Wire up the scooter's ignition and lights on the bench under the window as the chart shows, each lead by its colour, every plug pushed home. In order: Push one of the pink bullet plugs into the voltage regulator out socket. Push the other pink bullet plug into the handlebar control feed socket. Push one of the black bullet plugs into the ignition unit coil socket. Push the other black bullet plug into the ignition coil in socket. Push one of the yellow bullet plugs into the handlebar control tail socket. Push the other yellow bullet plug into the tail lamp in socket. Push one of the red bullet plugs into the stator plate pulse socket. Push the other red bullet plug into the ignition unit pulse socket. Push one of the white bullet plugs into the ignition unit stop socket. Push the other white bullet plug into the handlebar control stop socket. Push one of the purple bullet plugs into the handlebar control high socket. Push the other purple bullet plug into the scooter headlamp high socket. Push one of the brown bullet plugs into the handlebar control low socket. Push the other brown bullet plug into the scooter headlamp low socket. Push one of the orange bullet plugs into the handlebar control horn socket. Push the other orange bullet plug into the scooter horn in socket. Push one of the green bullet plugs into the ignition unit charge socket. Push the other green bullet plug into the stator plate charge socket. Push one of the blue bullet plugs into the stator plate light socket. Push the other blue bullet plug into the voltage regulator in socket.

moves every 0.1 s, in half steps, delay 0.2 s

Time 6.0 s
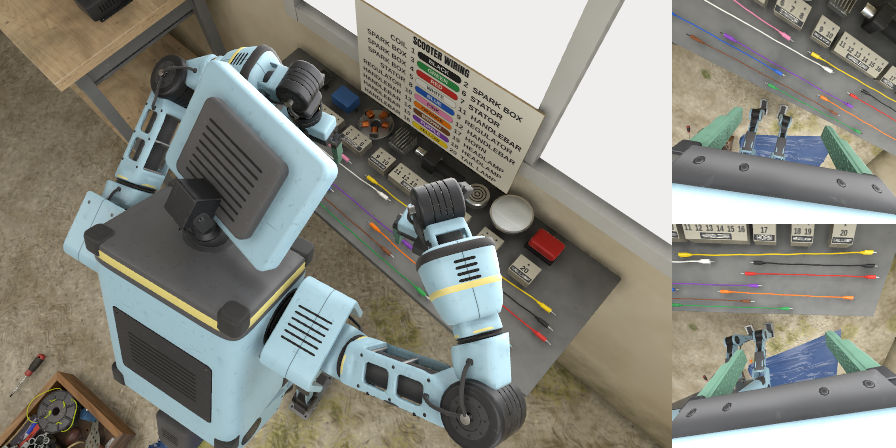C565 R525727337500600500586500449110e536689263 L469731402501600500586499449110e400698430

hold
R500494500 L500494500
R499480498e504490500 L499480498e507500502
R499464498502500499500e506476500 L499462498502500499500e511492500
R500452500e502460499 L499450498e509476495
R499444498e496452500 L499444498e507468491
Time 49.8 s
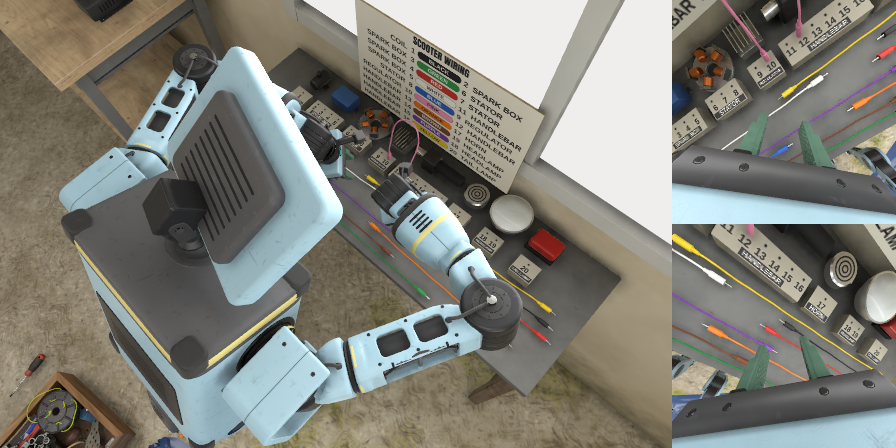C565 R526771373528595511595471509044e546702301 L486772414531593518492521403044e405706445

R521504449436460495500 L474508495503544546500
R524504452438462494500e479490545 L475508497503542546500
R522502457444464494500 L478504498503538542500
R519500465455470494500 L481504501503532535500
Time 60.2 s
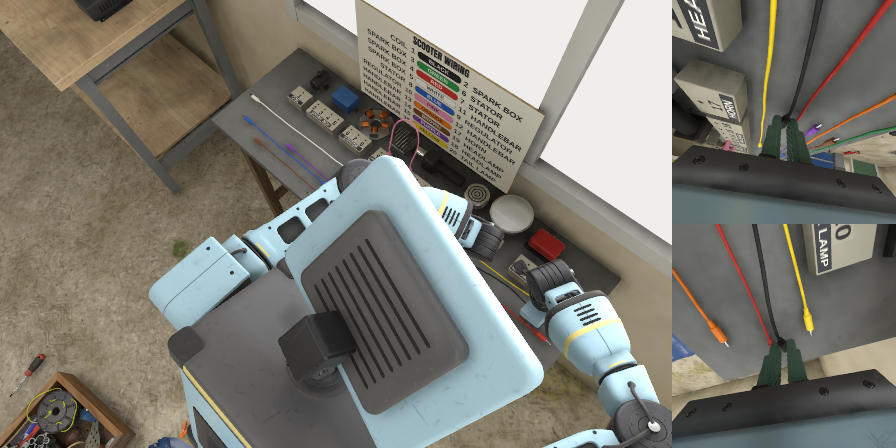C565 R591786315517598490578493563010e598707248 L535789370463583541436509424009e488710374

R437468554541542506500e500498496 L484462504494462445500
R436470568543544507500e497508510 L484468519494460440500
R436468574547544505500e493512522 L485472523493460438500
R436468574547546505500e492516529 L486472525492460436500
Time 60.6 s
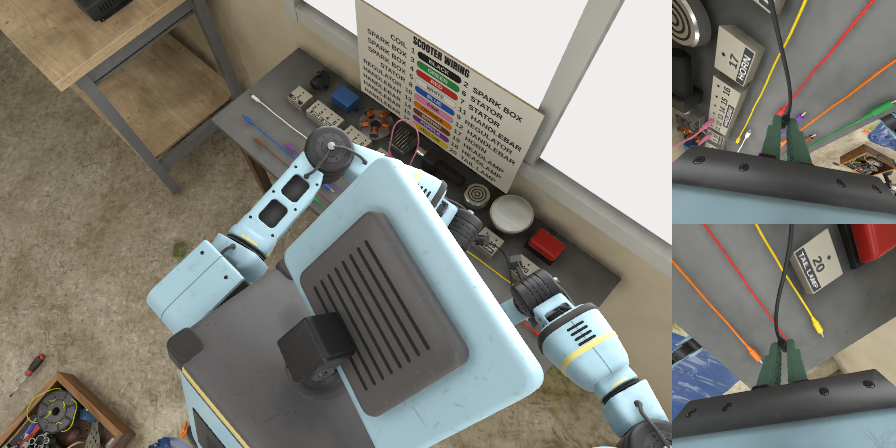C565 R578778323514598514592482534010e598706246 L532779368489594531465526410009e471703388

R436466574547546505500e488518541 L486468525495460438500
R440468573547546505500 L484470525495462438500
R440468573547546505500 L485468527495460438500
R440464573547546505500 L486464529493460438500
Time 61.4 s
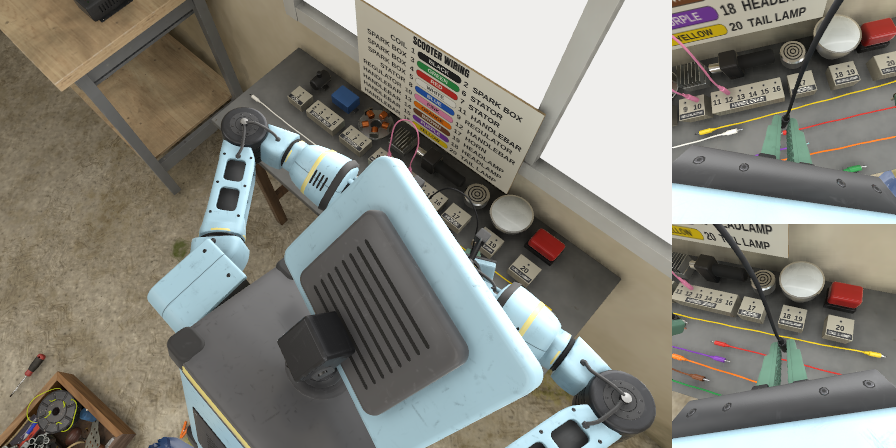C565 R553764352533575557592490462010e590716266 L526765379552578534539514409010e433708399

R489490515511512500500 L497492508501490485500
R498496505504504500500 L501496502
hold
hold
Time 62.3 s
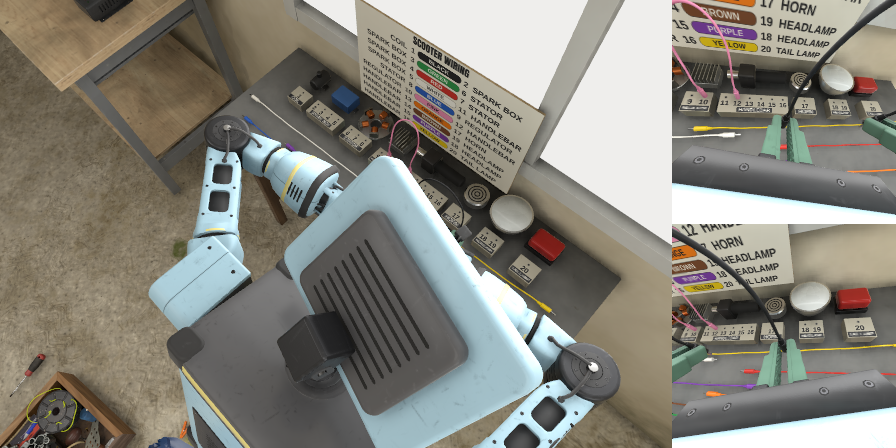C565 R547760360542564564583500445010e583720276 L524761382564564542555500416010e423713400

B500510500
B500513500
B500515500
B500518500
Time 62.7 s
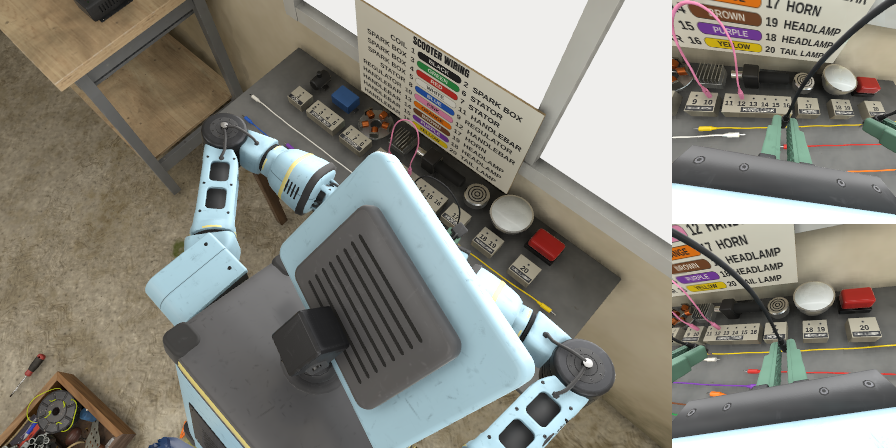C565 R545760362542564564583500445010e581720278 L522761385564564542555500416010e422713401

B500520500
B500523500
B500525500
B500527500
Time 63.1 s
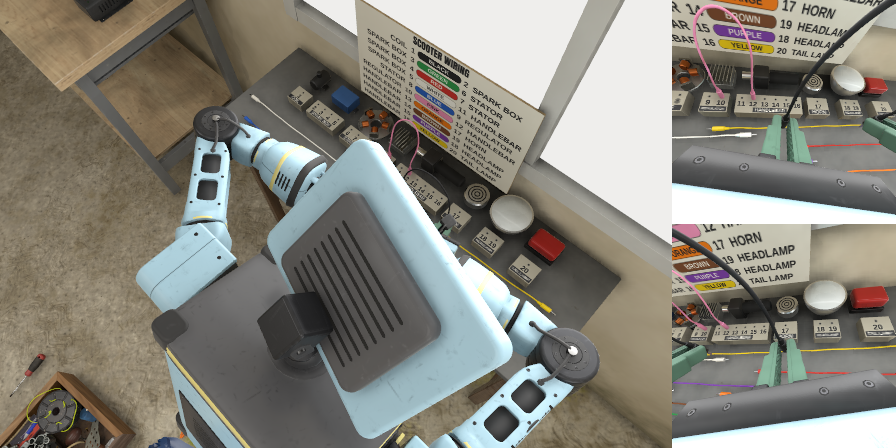C565 R540760367542564564583500445010e576720283 L517761390564564542555500416010e416713407

B500528500
B500530500
B501532500
B501534500
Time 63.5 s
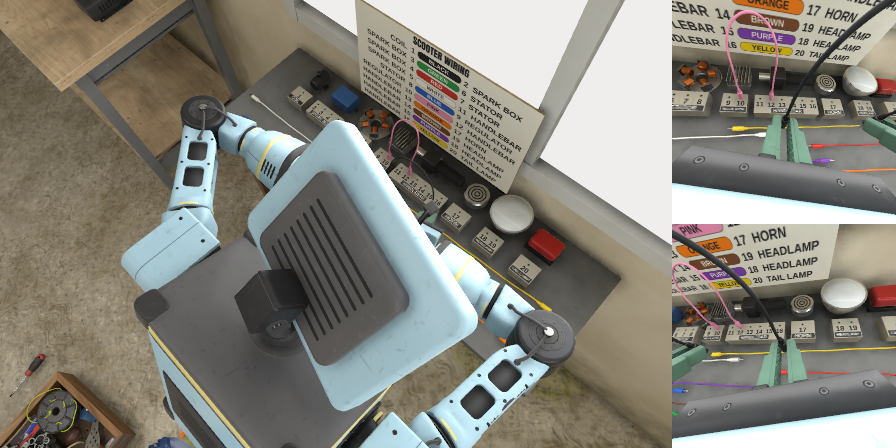C565 R532760375543564564583500445010e568720291 L509761398564564542555500416010e408713415

B500535500
B500536500
B500537500
B500539500
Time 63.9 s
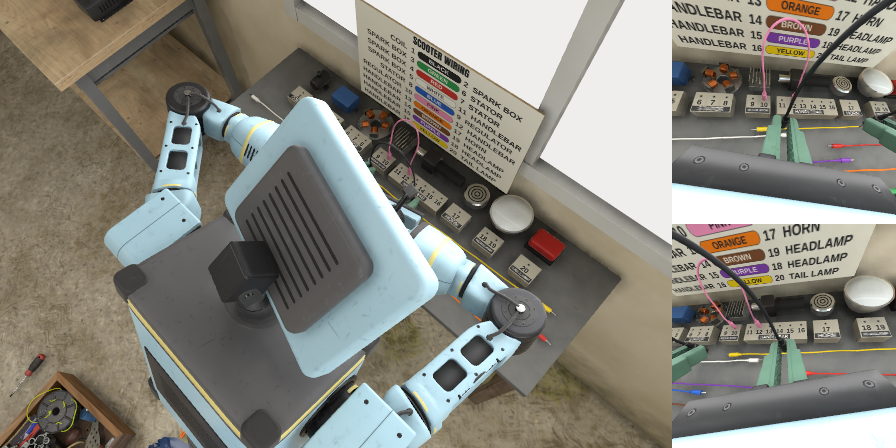C565 R520760387542564564583500445010e555720304 L497761410564564542555500416010e395713428

B500539500
B500540500
B500540500
B500540500
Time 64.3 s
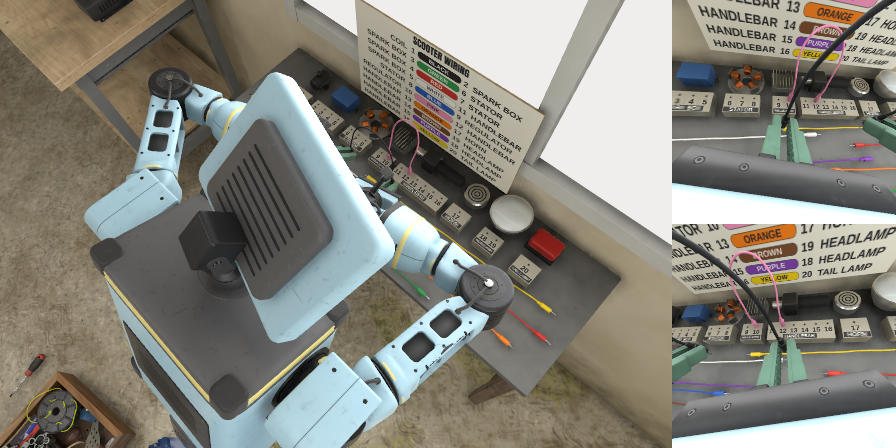C565 R508760399543564564583500445010e543720316 L485761422564564542555500416010e383713440

B500540500
B500540500
B500540500
B500540500
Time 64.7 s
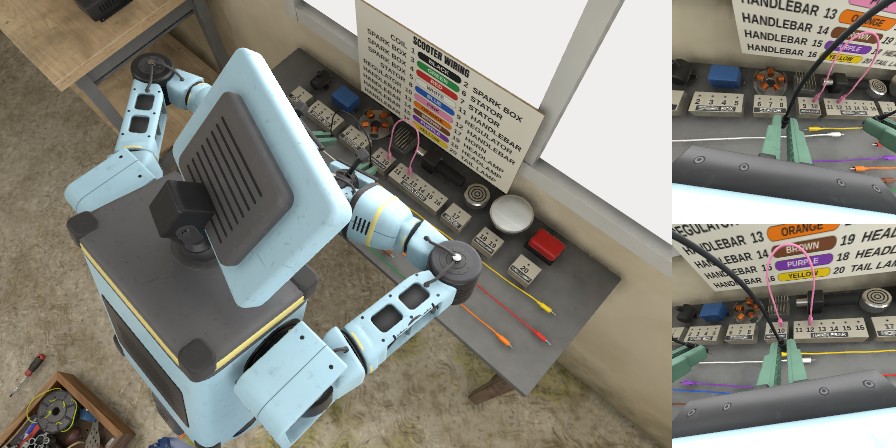C565 R498760409543564564583500445010e534720326 L475761432564564542555500416010e374713449

B501539500
B501538500
B500537500
B500536500
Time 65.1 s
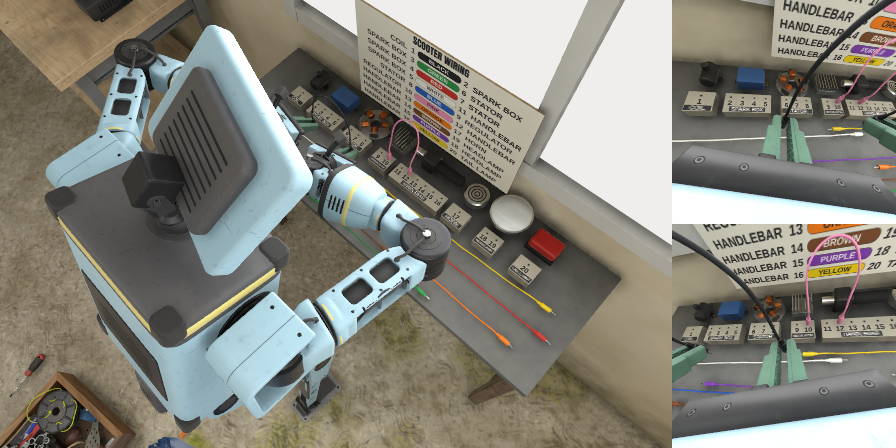C565 R484760423543564564583500445010e519720341 L461761446564564542555500416010e360713464

B500535501
B500534501
B500532500
B500530499
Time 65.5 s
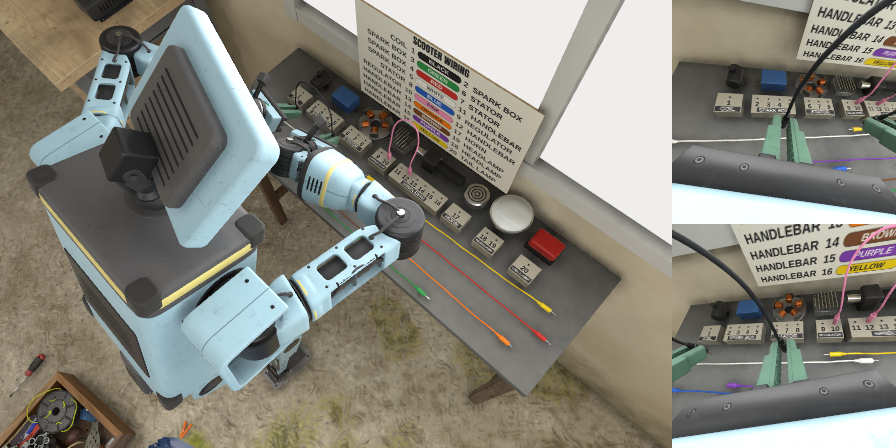C565 R473760434542564564583500445010e508720352 L450761457564564542555500416010e348713475

B500528500
B500526500
B500523500
B500521500
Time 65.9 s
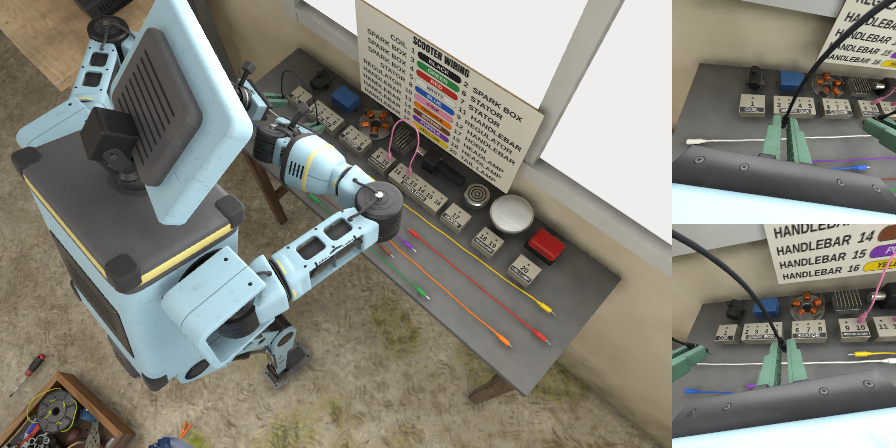C565 R464760443542564564583500445010e500720361 L441761466564564542555500416010e340713484

B500520500
B500517500
B500515500
B500512500
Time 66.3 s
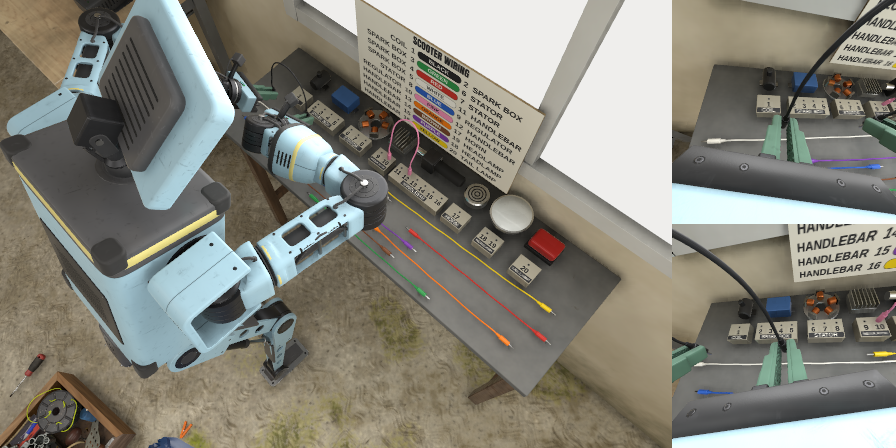C565 R458760450542564564583500445010e494720366 L435761473564564542555500416010e334713490

B500510500
B500507500
B500504500
hold
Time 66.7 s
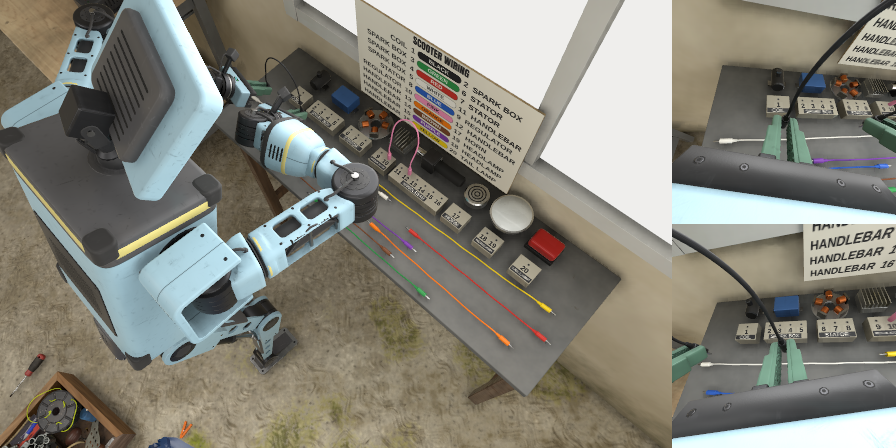C565 R454760453542564564583500445010e490720370 L431761476564564542555500416010e331713493

hold
hold
hold
hold
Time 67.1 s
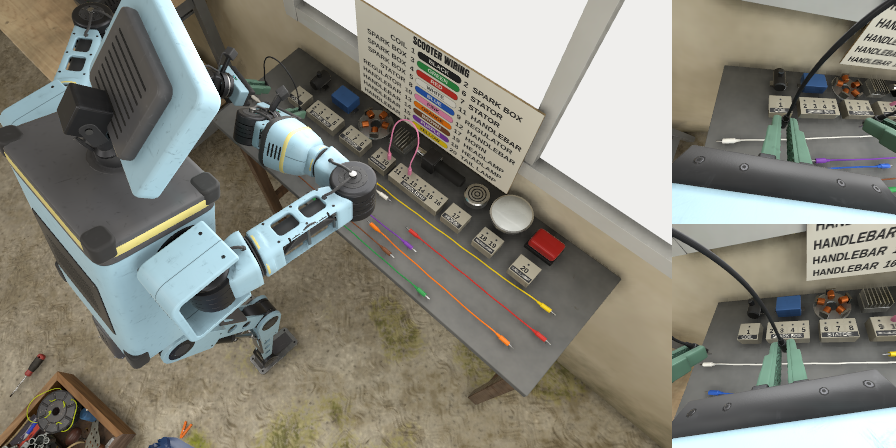C565 R454760454542564564583500445010e490720370 L431761476564564542555500416010e331713493

R501500502 L503502501
R503502503 L506506504
R509506507 L516516513
R515512511 L528526523
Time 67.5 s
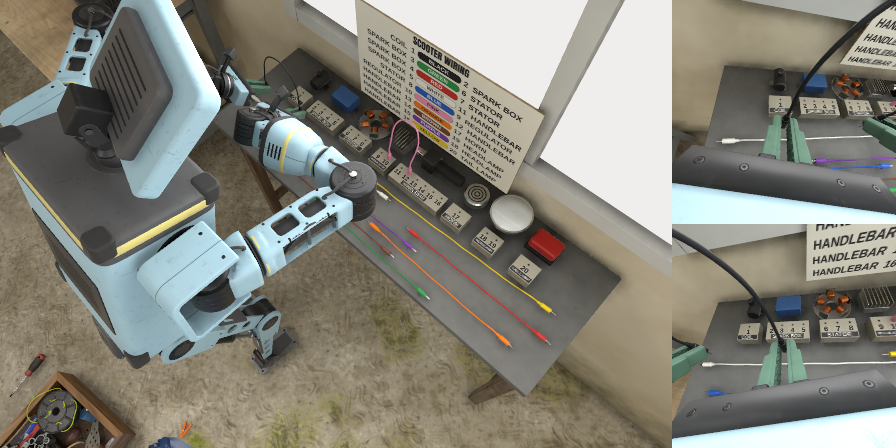C565 R454760454542564564583500445010e490720370 L431761477564564542555500416010e331713493

R520516518 L543536533
R524518523 L550544541
R526520524 L553548542e540518497
R526520522 L552546540e542514497
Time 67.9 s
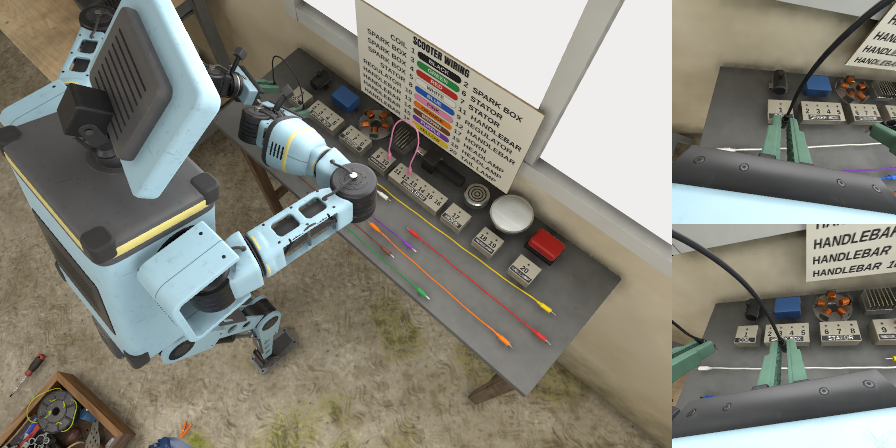C565 R458763457543564564583500444010e490721369 L439768482564565542555500416010e337717493

R522518517 L546538536e536514494
R517512515 L535532529e528514494
R508508510 L522518517e516510496
R504504505 L509510507e508506499
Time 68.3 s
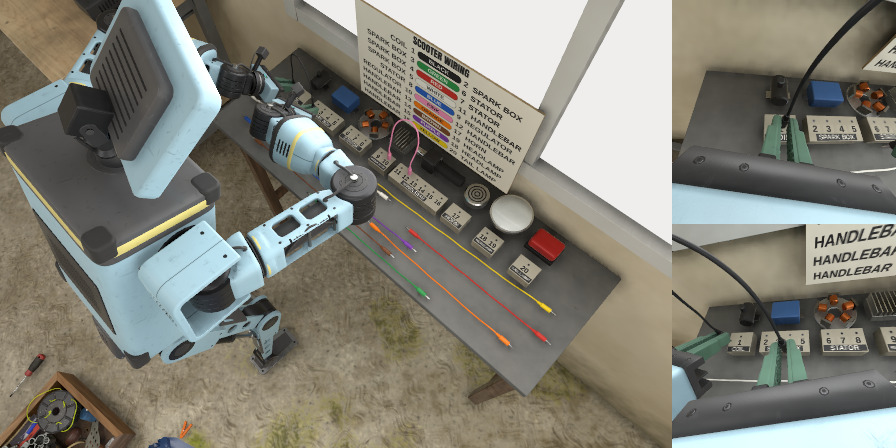C565 R463767461543564564583500444010e490722369 L449777490564565542555500416010e344720492

Le503500501
R500498500 L500500500
hold
hold
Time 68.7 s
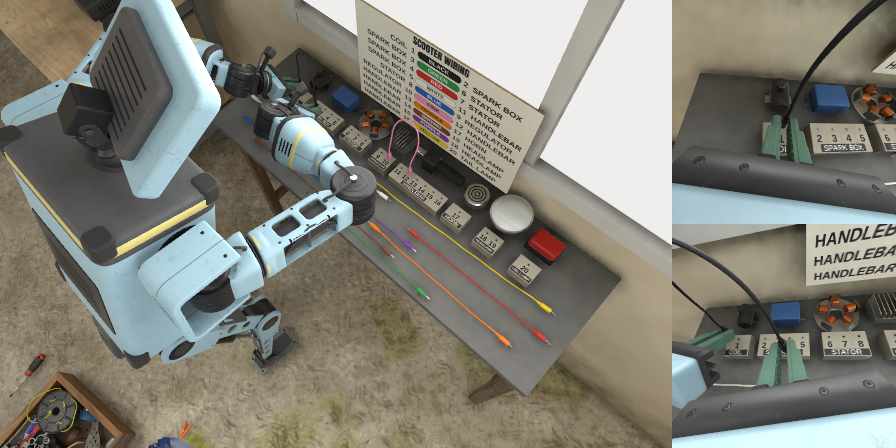C565 R464768462542564564583500445010e490723369 L451779492564565542555500416010e346721492

hold
L500502500
L503506501
L503508501
L502510499
L500510500
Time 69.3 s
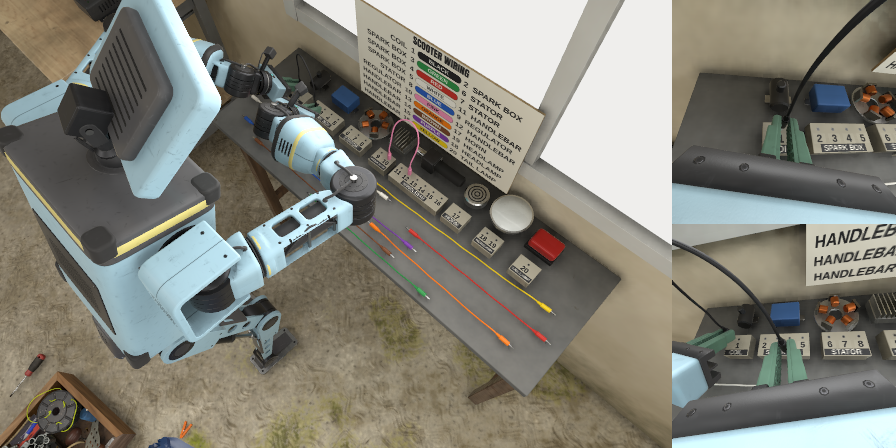C565 R464768462542564564583500445010e490723369 L451779492564565542555500416010e346721492

L500510500
L500510500
L500510500
L500510500
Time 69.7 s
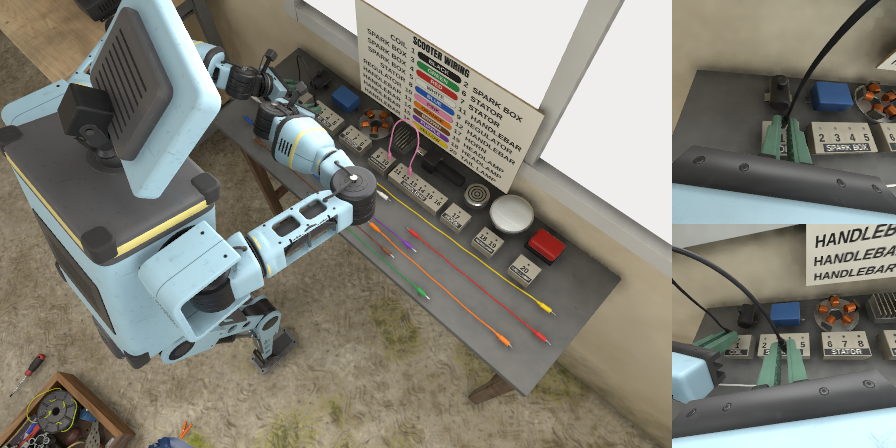C565 R464768462542564564583500445010e490723369 L452782492564565542555500416010e346723491

L500512500500500500500
L500512500
L500514500
L498514501
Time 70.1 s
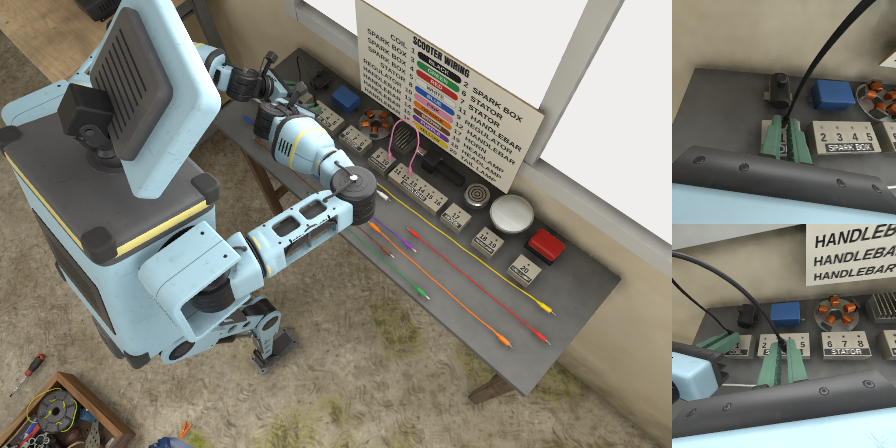C565 R463767462542564564583500445010e490723369 L452783492564564542555500416010e346724491

L498516501
L498520501
L500522500
L500520500
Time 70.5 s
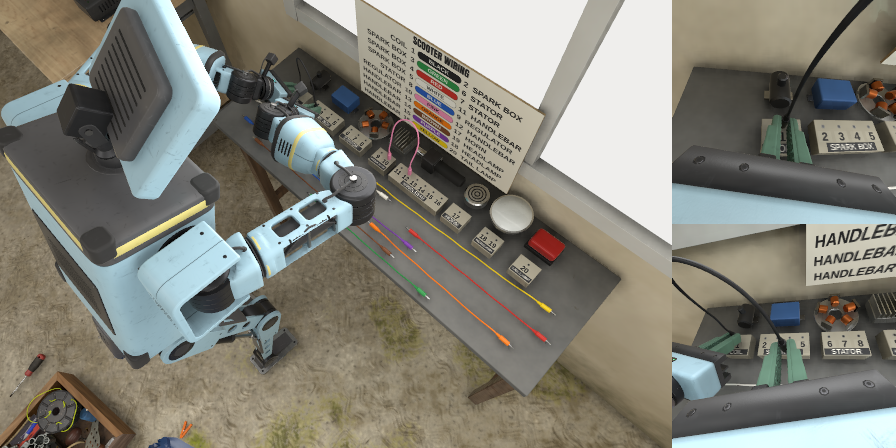C565 R463767462542564564583500445010e490723369 L452784492565563542555500416010e346725491

hold
hold
L500508500499500503500
L500502500500500500515
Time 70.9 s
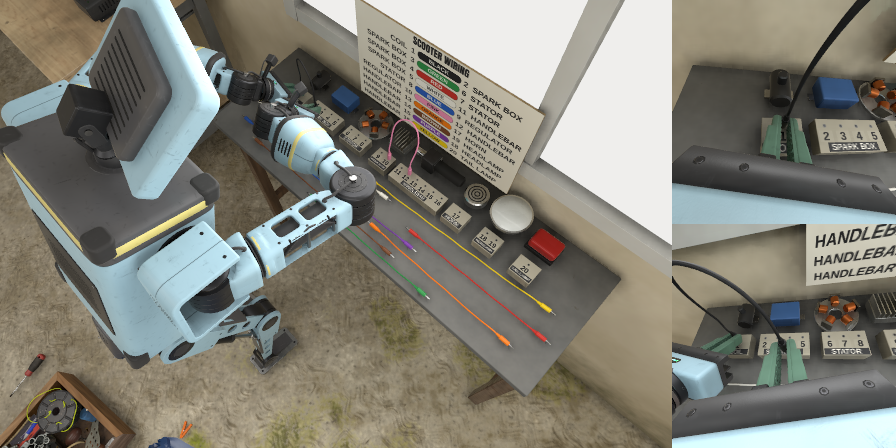C565 R463767462542564564583500445010e490723369 L452785492565563543555500416010e346726490

L500500500500500500508
hold
hold
hold
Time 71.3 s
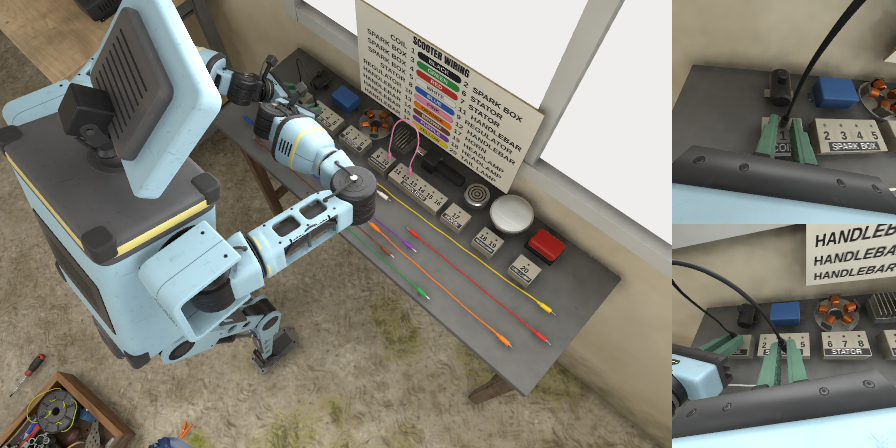C565 R464768462542564564583500445010e490723369 L452786492565563543555500416018e346726491

L497498499
L492494497
R497502503 L479482491e482484505
R494504511 L464470486e469478508
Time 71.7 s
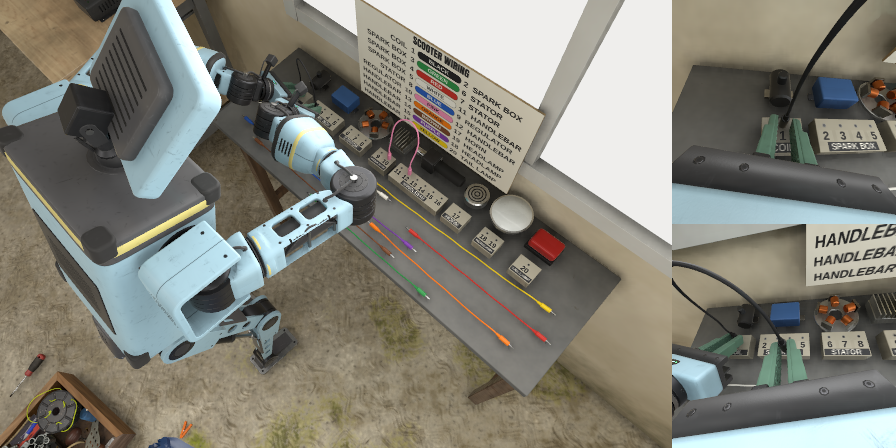C565 R464768462542564564583500445010e490723369 L451785492565563543555500417018e345726491

R481506529 L442460488e445474508
R472514545 L426458492e426472507
R476520559 L422452498
R487532561500502500500 L424456497
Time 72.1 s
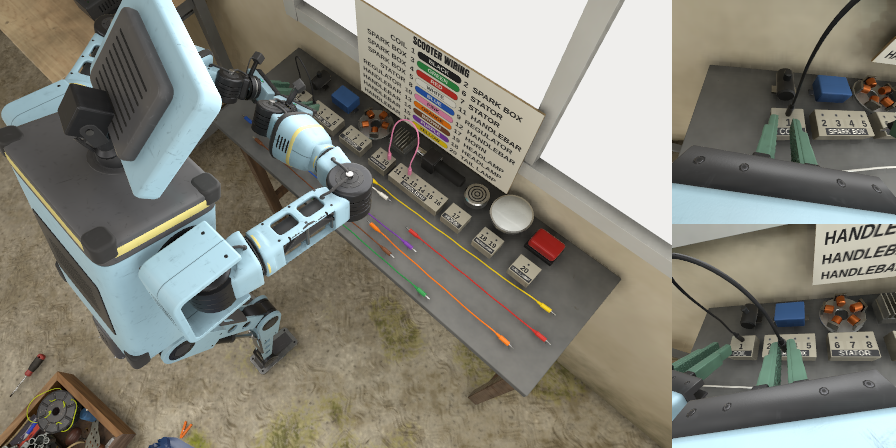C565 R460769468542564564583500445010e486724374 L440777489565563543555500416018e334720492

R506538554e463514532 L438462496
R519540542 L455470494
R519530527 L474482495
R511516511 L489492498
